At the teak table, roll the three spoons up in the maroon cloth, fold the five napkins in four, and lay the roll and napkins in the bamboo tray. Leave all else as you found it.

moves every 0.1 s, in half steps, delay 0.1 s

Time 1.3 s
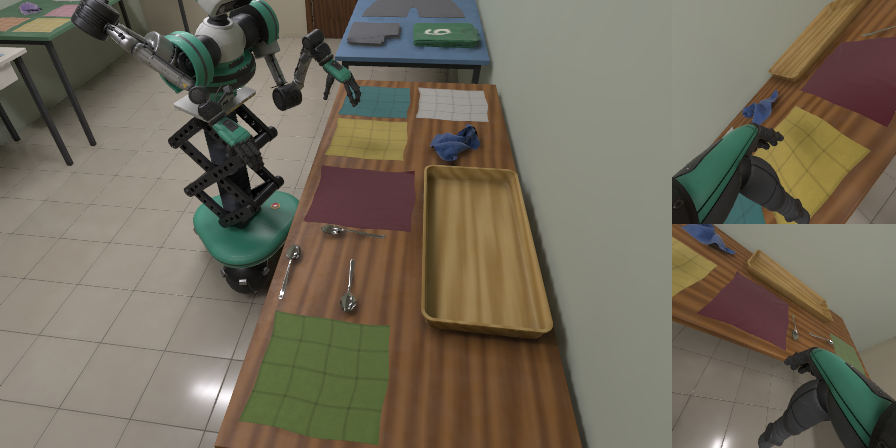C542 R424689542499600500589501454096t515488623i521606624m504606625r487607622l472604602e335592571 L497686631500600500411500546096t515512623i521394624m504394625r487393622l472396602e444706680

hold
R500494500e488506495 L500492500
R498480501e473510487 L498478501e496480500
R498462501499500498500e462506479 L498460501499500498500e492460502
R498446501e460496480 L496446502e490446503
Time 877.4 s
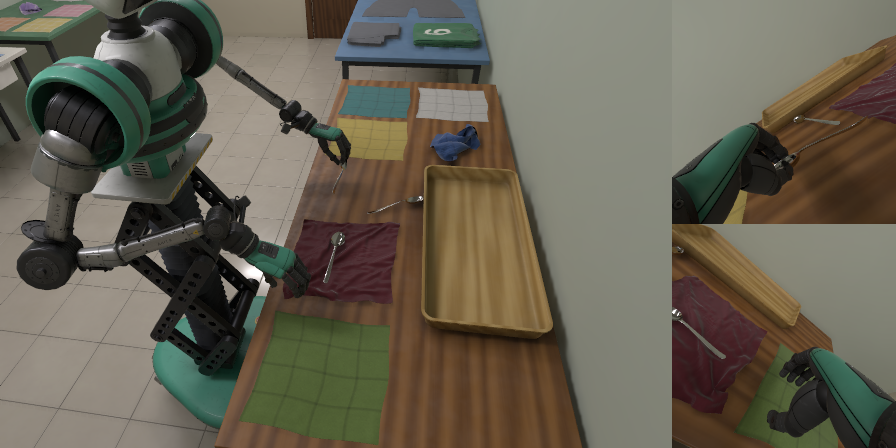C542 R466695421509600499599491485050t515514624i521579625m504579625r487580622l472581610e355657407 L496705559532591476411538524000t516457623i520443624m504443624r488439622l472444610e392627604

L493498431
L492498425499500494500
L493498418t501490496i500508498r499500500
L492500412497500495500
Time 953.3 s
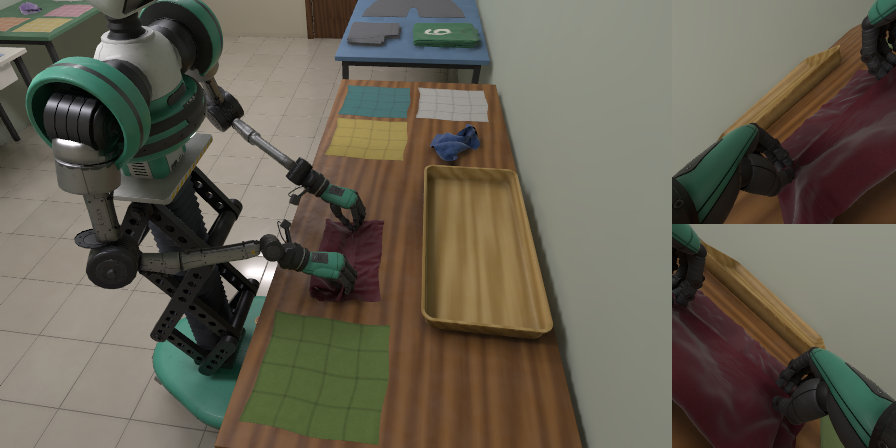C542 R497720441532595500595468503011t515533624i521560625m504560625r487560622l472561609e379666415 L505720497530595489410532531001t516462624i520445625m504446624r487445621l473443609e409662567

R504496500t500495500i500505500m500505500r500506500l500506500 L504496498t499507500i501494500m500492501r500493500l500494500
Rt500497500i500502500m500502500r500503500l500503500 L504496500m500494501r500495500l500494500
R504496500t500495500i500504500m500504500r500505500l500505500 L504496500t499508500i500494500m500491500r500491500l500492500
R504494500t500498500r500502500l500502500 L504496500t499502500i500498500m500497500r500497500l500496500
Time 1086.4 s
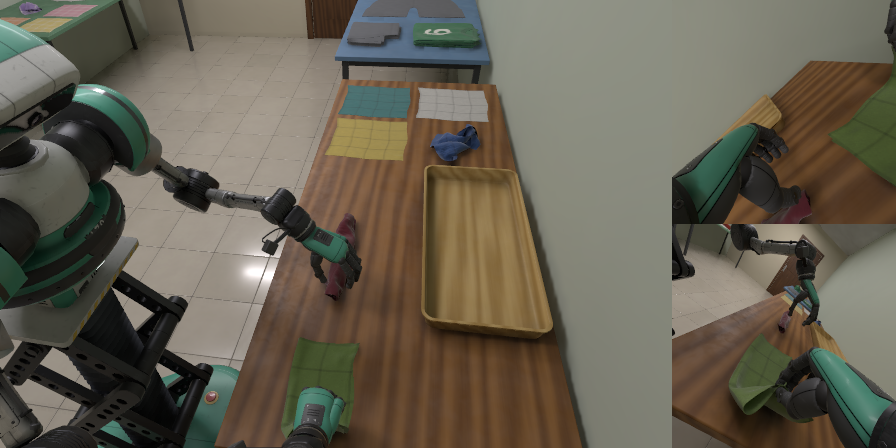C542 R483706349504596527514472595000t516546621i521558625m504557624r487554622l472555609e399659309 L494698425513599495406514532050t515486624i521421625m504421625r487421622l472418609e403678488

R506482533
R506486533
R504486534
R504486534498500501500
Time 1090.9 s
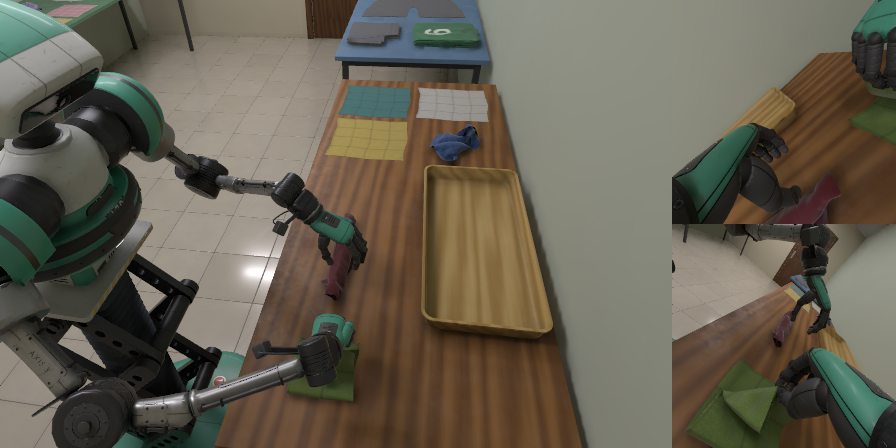C542 R488704383503598517514483597000t516546621i521558625m504557624r487554622l472555609e408660328 L498698440513599495406514531050t515486624i521421625m504421625r487421622l472418609e406678502

R490498467 B502518501
R490500467 B502518501
R490500467 B502517500
R490500467 B502516501
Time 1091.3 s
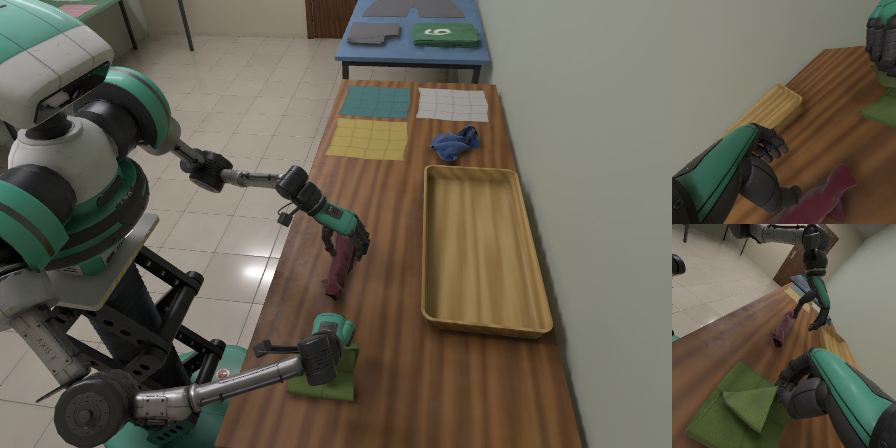C542 R488704384503598517514483597000t516546621i521558625m504557624r487554622l472555609e407660332 L500698447513599495406514531050t515486624i521421625m504421625r487421622l472418609e408678509

R492498468 B502515501
R492500472 B502515501
R493500474 B502514500
R492500477 B502512500
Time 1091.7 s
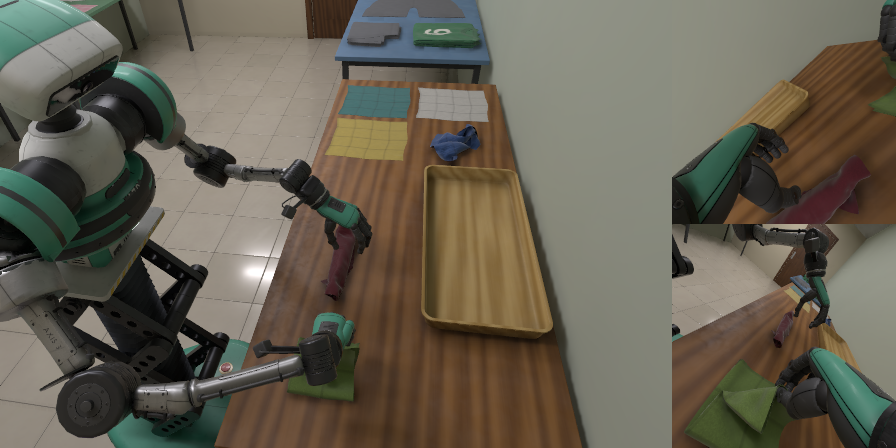C542 R489704384503598517514483597000t516546621i521558625m504557624r487554622l472555609e407659335 L501698453513599496406514531050t515486624i521421625m504421625r487421622l472418609e410678515

R493500479500502500500 B502510500
R493500481 B501509500
R494500485 B501508500
R497498490 B501506501
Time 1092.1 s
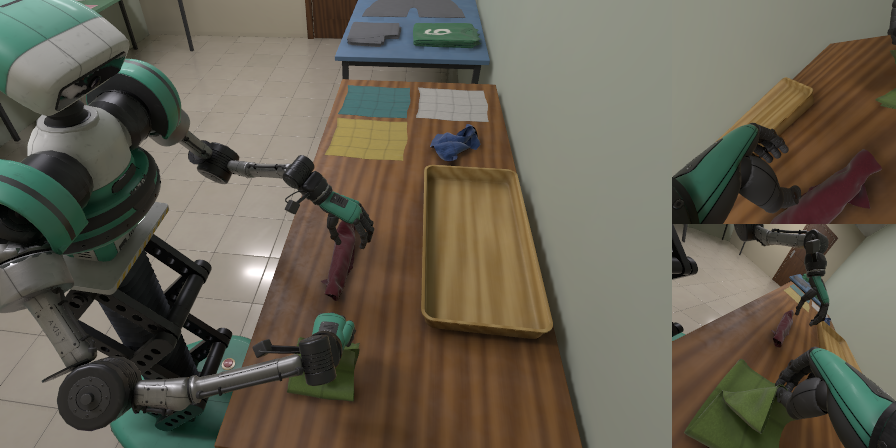C542 R488704384503598517515483597000t516546621i521558625m504557624r487554622l472555609e406659338 L503698457513599495406514531050t515486624i521421625m504421625r487421622l472418609e411678520

R498498492 B501504500
hold
hold
hold
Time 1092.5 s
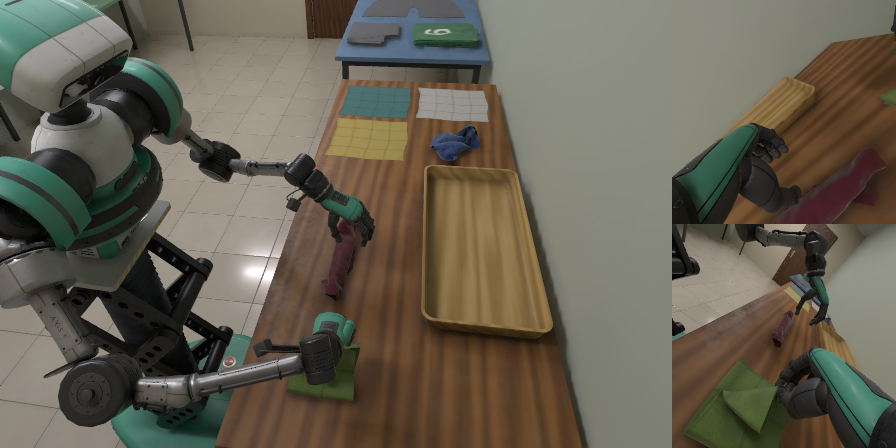C542 R489704384503598517515483597000t516546621i521558625m504557624r487554622l472555609e406659339 L503698459513599495406514531050t515486624i521421625m504421625r487421622l472418609e411678521

hold
hold
hold
hold
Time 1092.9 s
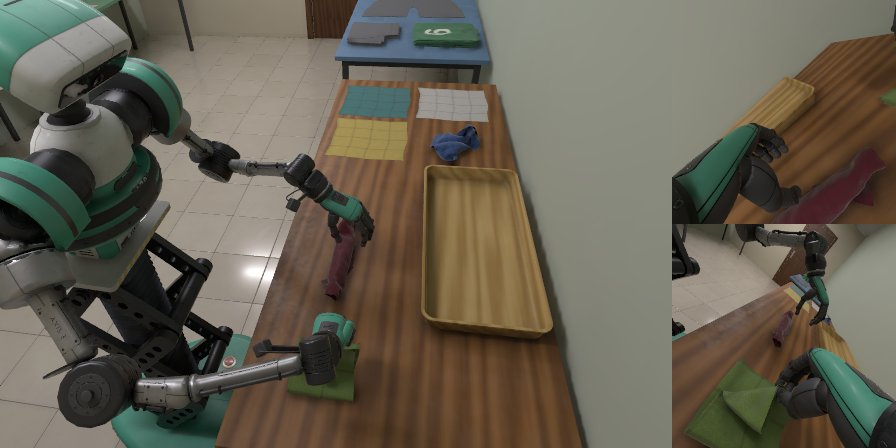C542 R489704384503598517515483597000t516546621i521558625m504557624r487554622l472555609e406659339 L503698459513599495406514531050t515486624i521421625m504421625r487421622l472418609e411678521

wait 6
R500498500496500500500
R500498500492500502500 L499500503500502500500
R499498503486500503500 L498500505500504500500
R500498504481500503500 L498498510500504500500
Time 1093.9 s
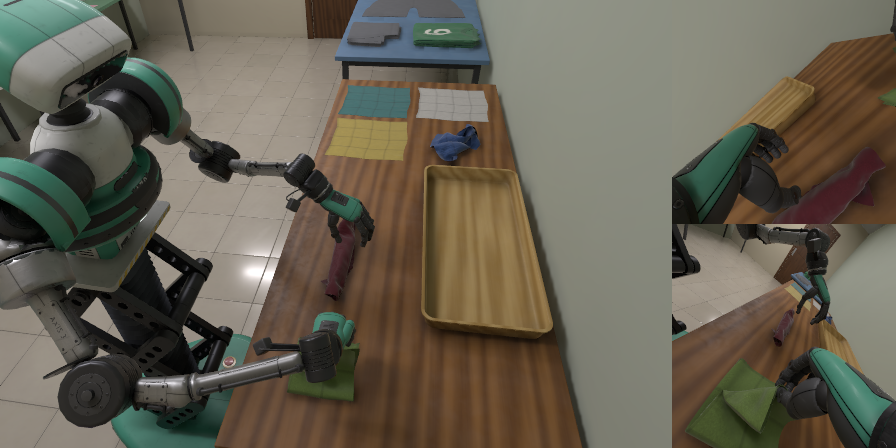C542 R489704384502599515515485598000t516546621i521558625m504557624r487554622l472555609e406658339 L503698459513599495406514531050t515486624i521421625m504421625r487421622l472418609e411678521

R498496505472500503500 L499498512500506500500
R500496504468500503500 L498498513500506500500
R499496507464500505500 L498500514500508500500
R500498509464500505500 L499500516500510500500
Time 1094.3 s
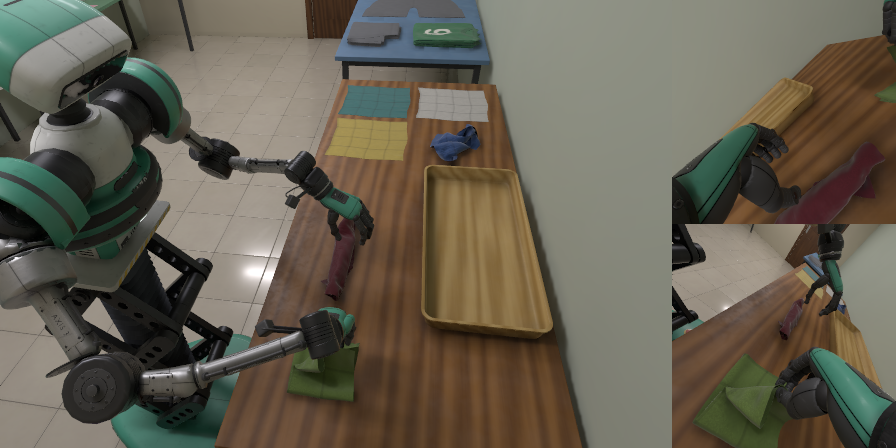C542 R488703384500600497515503599000t516546621i521558625m504557624r487553622l472555609e409656339 L503698461513599495407514535050t515486624i521421625m504421625r487421622l472418609e411677524

R500498509463498506500 L499500519500510500500
R501500506463500506500 L497498520500510500500
R501498506464500505500 L497498520500510500500
R499498507466500504500t502515493 L497500520500512500500
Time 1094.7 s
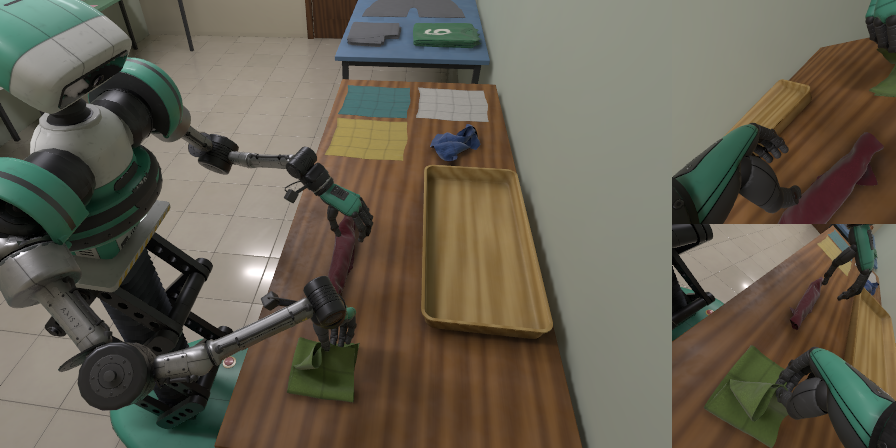C542 R488703384496596472514528595000t516546621i521558625m504557624r487553622l472555609e415653342 L502698464512599494410514541050t515486624i521421625m504421625r487421622l472418609e410675528

R499500507469500505500 L497500520500512500500
R499502507469500505500 L499498519500510500500
R500506509467500506500 L499498519500510500500
R501506511464500505500 L497500520500510500500
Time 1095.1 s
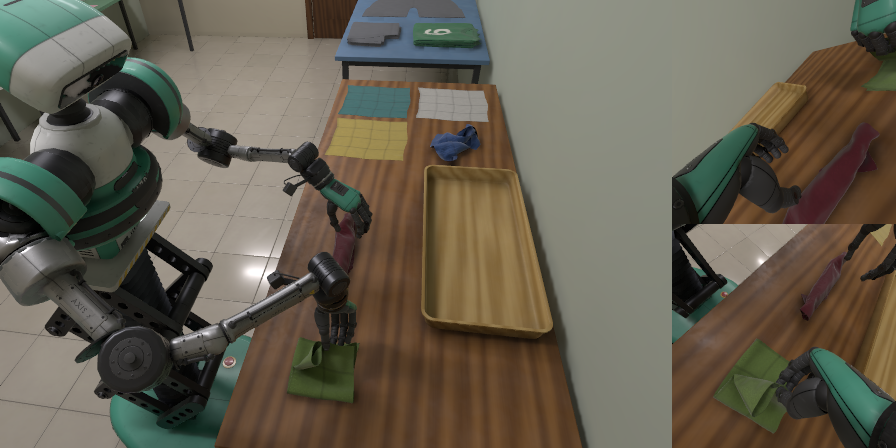C542 R488703385493587451513549586000t516547621i521558625m504557624r487553622l472555609e420651347 L502698468512599493413514548050t515486624i521421625m504421625r487421622l472418609e409673532

R499508512464500505500m500496499 L497500520500510500500
R499506512464500505500 L498500517500510500500
R501508511466500504500 L498498514500510500500
R501508511469498505500t502515493i499486495 L498498513498508501500
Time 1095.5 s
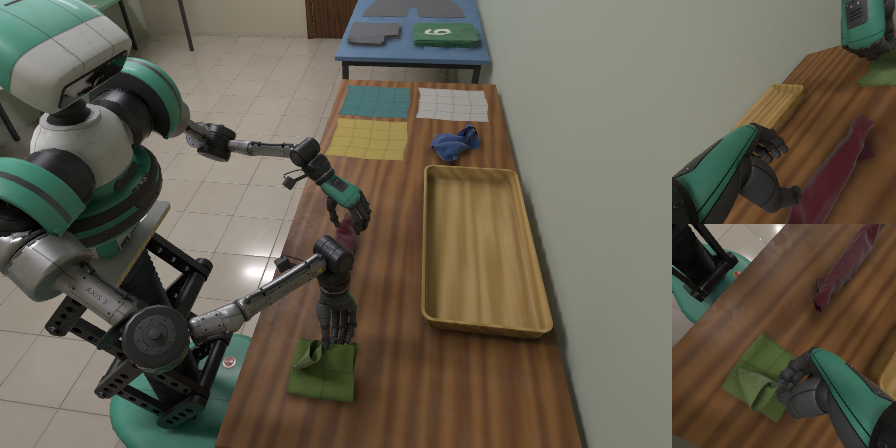C542 R488704386489572432511569571000t516547621i521558625m504557624r487553622l472555609e426649355 L501698472512599493417514554050t515486624i521421625m504421625r487421622l472418609e408670536

R501508511472498503500r500499500l500499500 L499500512498506501500
R500506509477500503500m500495498 L498500510500506500500
R501504506483500502500
R499502503489500501500i498486495 L497498504
